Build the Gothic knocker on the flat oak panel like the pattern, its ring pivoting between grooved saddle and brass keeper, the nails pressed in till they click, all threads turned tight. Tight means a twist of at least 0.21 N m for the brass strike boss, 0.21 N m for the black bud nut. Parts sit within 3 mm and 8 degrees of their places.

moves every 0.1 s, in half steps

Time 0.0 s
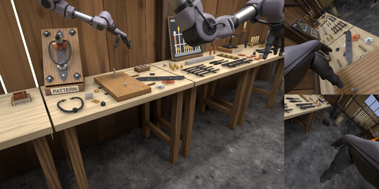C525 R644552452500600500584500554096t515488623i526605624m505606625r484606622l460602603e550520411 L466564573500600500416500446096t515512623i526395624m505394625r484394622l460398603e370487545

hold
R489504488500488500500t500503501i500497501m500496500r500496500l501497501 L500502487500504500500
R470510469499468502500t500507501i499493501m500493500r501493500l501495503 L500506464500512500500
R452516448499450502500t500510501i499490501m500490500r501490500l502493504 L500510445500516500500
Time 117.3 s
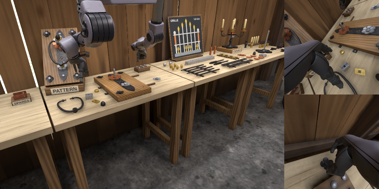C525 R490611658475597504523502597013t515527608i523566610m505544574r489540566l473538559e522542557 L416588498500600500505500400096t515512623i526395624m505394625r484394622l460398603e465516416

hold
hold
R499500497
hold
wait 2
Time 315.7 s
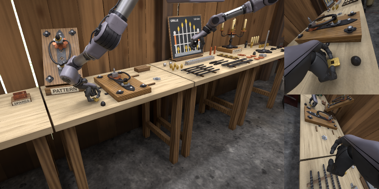C525 R598573585500600500401500512007t516531609i522561610m505544574r489540566l473537560e687488551 L429623493522597490464499407011t515473608i522437609m505456570r489460562l473462556e465528450

L501466498m500500497r500500497l500500498
L500478500m500500497r500499497l500499498
hold
Li499510495m500500497r500499497l500499498
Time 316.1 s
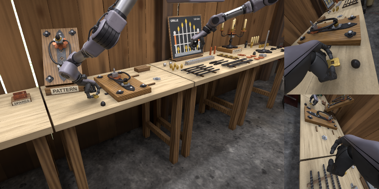C525 R598573585500600500401500512007t516531609i522561610m505544574r489540566l473537560e687488551 L429618493522597490464498407011t515473608i522437610m505456566r488459559l473462554e464525445

hold
Lm500500497r500499498l500499498
hold
hold
L502500501
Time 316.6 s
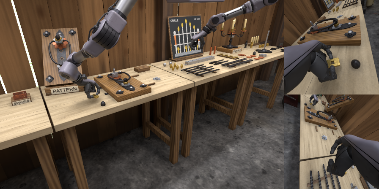C525 R598573585500600500401500512007t516531609i522561610m505544574r489540566l473537560e687488551 L429618493522597490464499407011t515473608i522438610m505456563r488458556l472460551e464525445

hold
hold
hold
L503480513498494499500
L507460530498486499500
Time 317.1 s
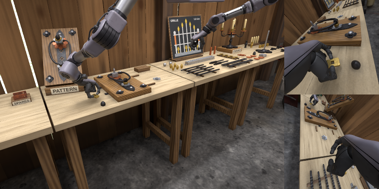C525 R598573585500600500401500512007t516531609i522561610m505544574r489540566l473537560e687488551 L429618493523597490465499407011t515473608i522438610m505456563r488458556l472460551e464525444

L513452555499474497500
L519452579499466497500
L523456589499462497500
L524462592499460497500
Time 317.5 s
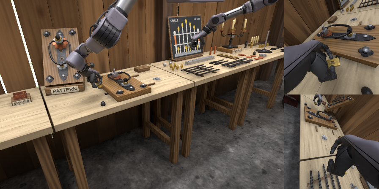C525 R598573585500600500401500512007t516531609i522561610m505544574r489540566l473537560e687488551 L433607509526596494487497401011t515473608i522438610m505456563r488458556l472460551e467523438

L525466595499458497500
L526468597500456496500
L524470596500456496500
L524472596499456497500
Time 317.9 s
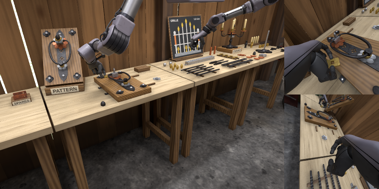C525 R598573585500600500401500512007t516531609i522561610m505544574r489540566l473537560e687488550 L438600530529596502519496402011t515473608i522438610m505456563r488458556l472460551e476532443

L526476597499458497500
L527478598501458498500
L525480599501456498500
L524482596500456496500
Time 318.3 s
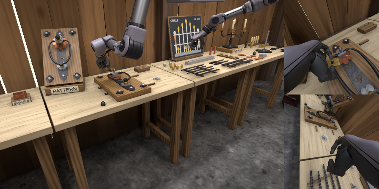C525 R598573585500600500401500512007t516531609i522561610m505544574r489540566l473537560e687488550 L444595551529595511548496413011t515473608i522438610m505456563r488458556l472460551e491542460

L523490589500460496500
L521498575501468498500
L514512545500480500500
L505522518
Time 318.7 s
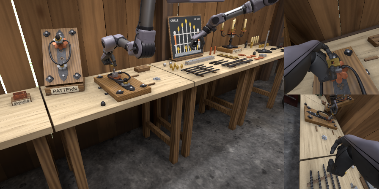C525 R598573585500600500401500512007t516531609i522561610m505544574r489540566l473537560e687488550 L448594567528594519567494426011t515473608i522438610m505456563r488458556l472460551e503546477

L500518500
hold
L500500500
hold
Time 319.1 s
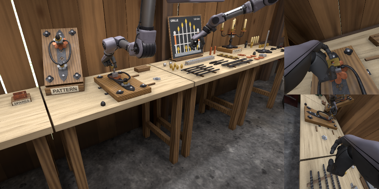C525 R598573585500600500401500512007t516531609i522561610m505544574r489540566l473537560e687488551 L448597567528594519568494427011t515473608i522438610m505456563r488458556l472460551e504546478

hold
hold
L500500500499498502500
L498502499496494504500
L498506499496494504500
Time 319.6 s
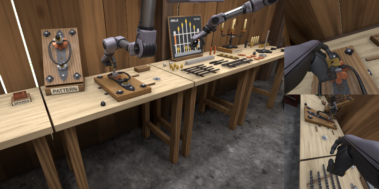C525 R598573585500600500401500512007t516531609i522561610m505544574r489540566l473537560e687488551 L448597567527595518569495427011t515473608i522438610m505456563r488458556l472460551e505546479

L500508500t503490496m500499500r500499500l500499499
L498510499
L500510500
L500510500
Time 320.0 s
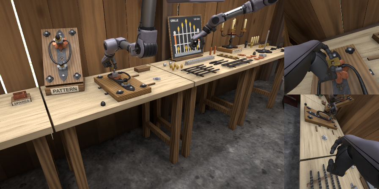C525 R598573585500600500401500512007t516531609i522561610m505544574r489540566l473537560e687488551 L448599567525595517570495429011t516473608i522437610m505455563r488457556l472460550e505546479

L500510500
L500512500
L500510500
L500510500
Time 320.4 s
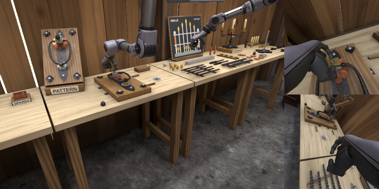C525 R598573585500600500401500512007t516531609i522561610m505544574r489540566l473537560e687488551 L448601567525595517570495429011t516473608i522437610m505455563r488457556l472460550e505546480

L500510500
L500510500
L500510500
L500512500
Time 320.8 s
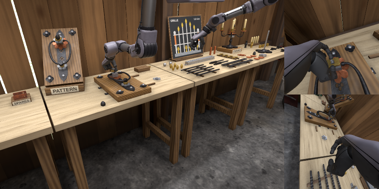C525 R598573585500600500401500512007t516531609i522561610m505544574r489540566l473537560e687488551 L448604567525595517570495429011t516473608i522437610m505455563r488457556l472460550e505546480

L500510500
L500510500
L500510500
L500508500
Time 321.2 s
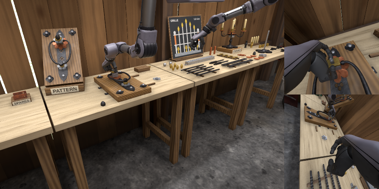C525 R598573585500600500401500512007t516531609i522561610m505544574r489540566l473537560e687488551 L448606567525595517570495429011t516473608i522437610m505455563r488457556l472460550e505546480

hold
hold
hold
Lt501495499i500505498
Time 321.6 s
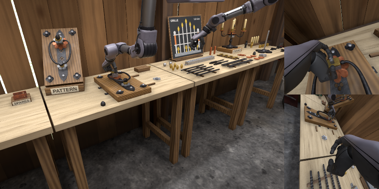C525 R598573585500600500401500512007t516531609i522561610m505544574r489540566l473537560e687488551 L448606567525595517570495429011t516473608i522437610m505455563r488457556l472460550e505546480

Lt500501500i500501500
Li500499500
L500496500
L500476500t500501500i500499500
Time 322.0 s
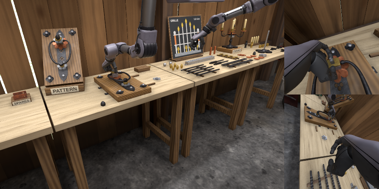C525 R598573585500600500401500512007t516531609i522561610m505544574r489540566l473537560e687488551 L448606567525595517570495429013t516474609i522436610m505455563r488457556l472460550e505546480

L500454500i500499500
L501442494t500504500i501495500m500501504r500502503l500501503
L504438487499500502500t500502500m500502507r500501505l500501504
L514438462496502504500t500501500m500502508r500501505l500501505
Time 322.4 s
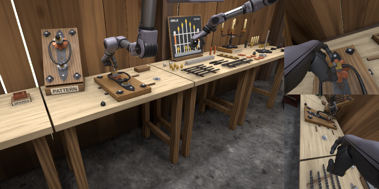C525 R598573585500600500401500512007t516531609i522561610m505544574r489540566l473537560e687488551 L448596566524595517570495429017t516476609i523434610m505456565r488458557l472460552e506546478

L526440437494504508500m500500506r500501506l500501505
L534448417493506510500m500499504l500501504
L536454409492508512500m500499503r500502504l500501503
L536460409492508512500m500500502l500501502
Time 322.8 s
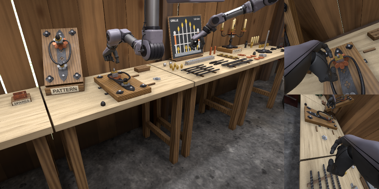C525 R598573585500600500401500512007t516531609i522561610m505544574r489540566l473537560e687488551 L454583549517598512568497427018t516477609i523431610m505456573r489459565l473462558e513546463

L538464405490508511500
L540468401490506511500
L537470402492506512500
L540474401491508513500
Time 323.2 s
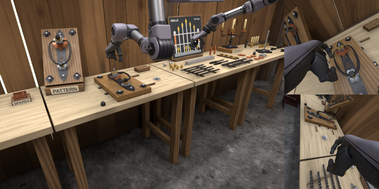C525 R598573585500600500401500512007t516531609i522561610m505544574r489540566l473537560e687488551 L462575528508600505565499424018t516477609i523431610m505457574r489460566l473462559e522539443

L538480405492508512500
L533490420495506511500
L522502442496504507500
L512504470
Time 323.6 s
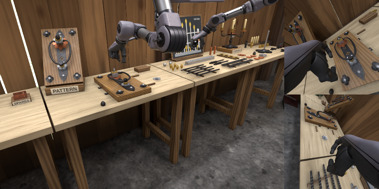C525 R598573585500600500401500512007t516531609i522561610m505544574r489540566l473537560e687488551 L468573512501600501561500421018t516477609i523431610m505457574r489460566l473462559e529528425

L505502489497500501500
L500500500
L499500502500500500500
hold
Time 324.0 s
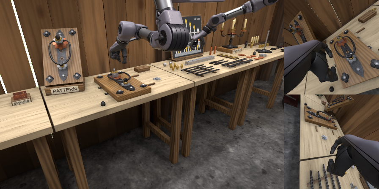C525 R598573585500600500401500512007t516531609i522561610m505544574r489540566l473537560e687488551 L469573510500600500561500421018t516477609i523431610m505457574r489460566l473462559e530527424

hold
hold
B500504500
B501513500
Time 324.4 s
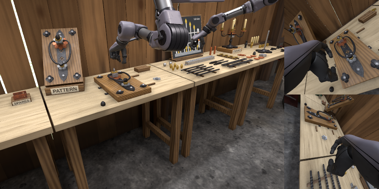C525 R598573585500600500401500512007t515531609i522561610m505544574r489540566l473537560e687488550 L469573510500600500561500421018t516477609i523431610m505457574r489460566l473462559e529527423

B502524500
B503534500
L498500499 B504542500
B505551500
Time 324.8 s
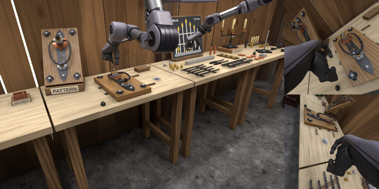C525 R586573579500600500401500512007t516531609i522561610m505544574r489540566l473537560e675488544 L457573504500600500561500421018t516477609i523431610m505457574r489460566l473462559e517527418

B505557500
B505562500
B506567500
B506568500
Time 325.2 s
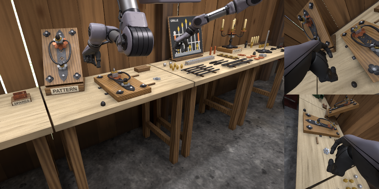C525 R566573568500600500401500512007t516531609i522561610m505544574r489540566l473537560e651488533 L436573493500600500561500421018t516477609i523431610m505457574r489460566l473462559e494527406

B506568500
B506569500
B506567500
B506563499
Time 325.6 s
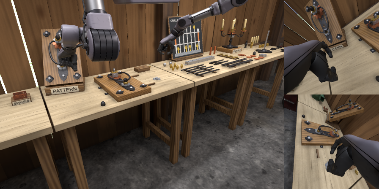C525 R539573555500600500401500512007t516531609i522561610m505544574r489540566l473537560e625488519 L410573480500600500561500421018t516477609i523431610m505457574r489460566l473462559e468527393

B505558499
B504551500
B504544500
B503536500
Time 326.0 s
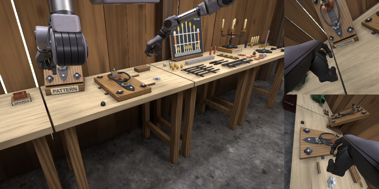C525 R515573543500600500401500512007t516531609i522561610m505544574r489540566l473537560e604488509 L386573468500600500561500421018t516477609i523431610m505457574r489460566l473462559e447527382

B502527500
B502517500
B501508500
hold
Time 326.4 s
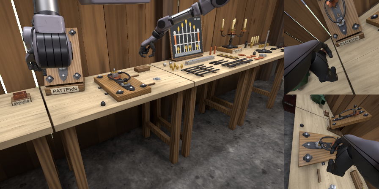C525 R508573540500600500401500512007t516531609i522561610m505544574r489540566l473537560e597488505 L378573465500600500561500421018t516477609i523431610m505457574r489460566l473462559e439527379

hold
hold
hold
hold
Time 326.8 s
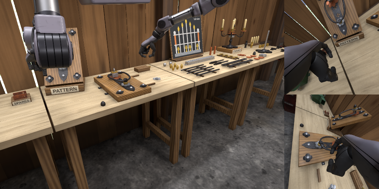C525 R508573540500600500401500512007t516531609i522561610m505544574r489540566l473537560e597488505 L379573465500600500561500421018t516477609i523431610m505457574r489460566l473462559e440527379

hold
R513514529496502500500t500498500i500502500
R526530560489502499500t500495500i501506500
R537542587487504500500t500494500i501507500
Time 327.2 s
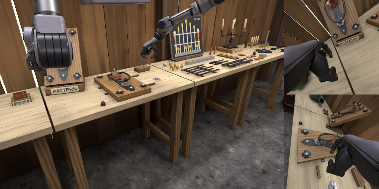C525 R512578548500600495401501513012t515528609i523565610m505544574r489540566l473537560e596487511 L379573465500600500561500421018t516477609i523431610m505457574r489460566l473462559e439527379

R539550593487506500500
R538554590484506501500i500502500
R535556587484504501500
R535562587486504502500
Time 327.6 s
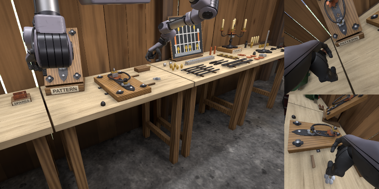C525 R520590567499599484401501517017t515525609i523569610m505544574r489540566l473537560e588503513 L379573465500600500561500421018t516477609i523431610m505457574r489460566l473462559e440527379

R535570579487504500500
R529578568489502499500
R525582557491502500500
R515566534494502499500
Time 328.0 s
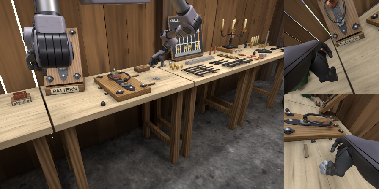C525 R526606580496597475402501519017t515525609i523568610m505544574r489540566l473537560e569523518 L379573465500600500561500421018t516477609i523431610m505457574r489460566l473462559e440527379

R508546515
R506524505
R504508500
hold
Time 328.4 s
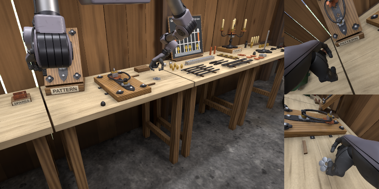C525 R526610581497597475402502519017t515525609i523568610m505544574r489540566l473537560e562526521 L379573465500600500561500421018t516477609i523431610m505457574r489460566l473462559e440527379

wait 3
R502500501
hold
R501500503
hold
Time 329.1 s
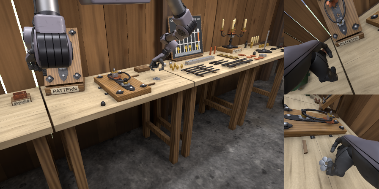C525 R527610581497597475402502519017t515525609i523568610m505544574r489540566l473537560e563526521 L379573465500600500561500421018t516477609i523431610m505457574r489460566l473462559e439527379

hold
hold
R500526500
R502552501
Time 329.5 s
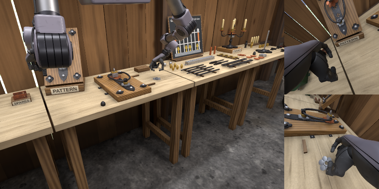C525 R527612581497597475402502519017t515525609i523568610m505544574r489540566l473537560e561527521 L379573465500600500561500421018t516477609i523431610m505457574r489460566l473462559e440527379

R498558499
R500548500
R502540501
R500530500t500502500i500498500
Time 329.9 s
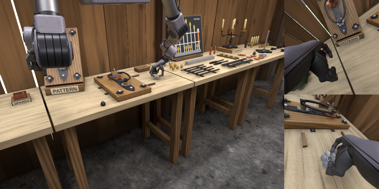C525 R527622581497597475402502519017t515525609i523568610m505544574r489540566l473537560e551530526 L379573465500600500561500421018t516477609i523431610m505457574r489460566l473462559e440527379

R498516499t500505500i500495500
R500506500
Ri500495500
Ri500495500
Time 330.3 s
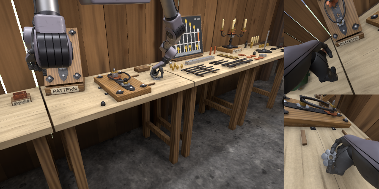C525 R527625581497597475402502519010t516529609i522564610m505544574r489540566l473537560e549531527 L379573465500600500561500421018t516477609i523431610m505457574r489460566l473462559e440527379

Rt500501500i500495500
Rt500497500i500499500
Rt501502498i500497498m500500499r500500499l500500499
R501498498t501507496i500493495m500500497r500500497l500500497
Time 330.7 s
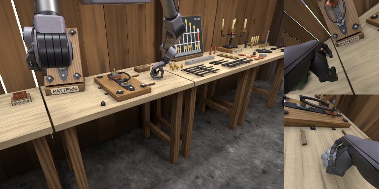C525 R527625581497597475402502519009t516528608i522560610m505544574r489540566l473537559e549531527 L379573465500600500561500421018t516477609i523431610m505457574r489460566l473462559e439527379

R500492500t501513495i499488494
R500486500m500500497r500500497
R502480501m500500497r500500497l500500498
R500474500m500500497l500500498
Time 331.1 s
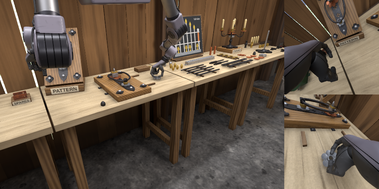C525 R527622581498597475402502519008t515529609i522560610m505544571r489540562l473537556e552530525 L379573465500600500561500421018t516477609i523431610m505457574r489460566l473462559e439527379

R500468500m500500497r500500497l500500498
R500466500m500500497r500500497l500500498
R500478500
Rm500500497r500501497l500501498
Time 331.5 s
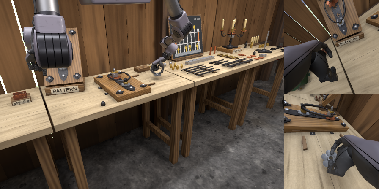C525 R527617581498597475402502519008t515529609i522560610m505544567r489540559l473537554e557529522 L379573465500600500561500421018t516477609i523431610m505457574r489460566l473462559e439527379

hold
Rm500500497l500501498
R498496499m500501498r500501499
R487476498
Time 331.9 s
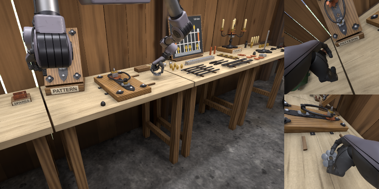C525 R527616581497597475402502519008t515529609i522560610m505544564r488541557l473538552e557529522 L379573465500600500561500421018t516477609i523431610m505457574r489460566l473462559e439527379

R473456496500498500500m500501499r500502499l500501499
R447446490500496500500
R421446484
R407452481500496500500
